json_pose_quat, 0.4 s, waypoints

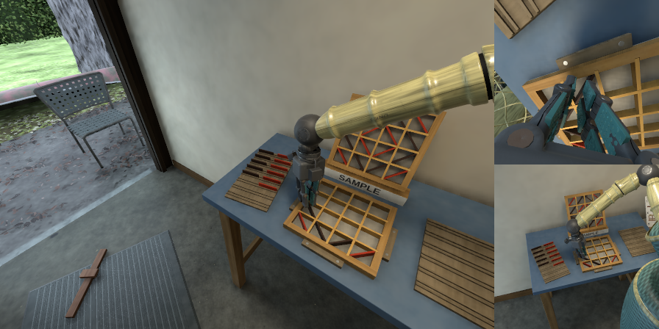R 660 -151 68, -19 -7 -98, 39 -92 -1, 14. Base. Camera 171 -46 608, 76 13 -64, 14 -99 -4
{"arm": {"position": [0.660, -0.151, 0.068], "rotation": [0.018, 0.975, 0.199, -0.100], "gripper": 0.014}, "base": [0.000, 0.000, 0.000]}

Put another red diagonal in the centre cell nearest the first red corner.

{"arm": {"position": [0.708, -0.080, 0.072], "rotation": [0.042, 0.903, 0.417, -0.092], "gripper": 0.026}}
